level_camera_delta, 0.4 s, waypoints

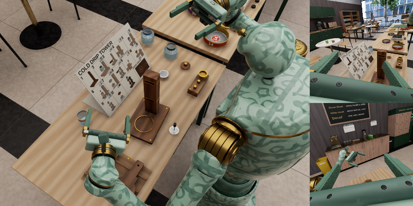R 96 510 627, -80 7 -60, -60 -5 80, 110. L -146 690 402, -2 12 99, 94 34 -2, 110. Base. Camera 1144, 0 84 55, 100 0 0

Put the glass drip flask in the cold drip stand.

R502500501500500500500 L502499501500500500500 B507534500
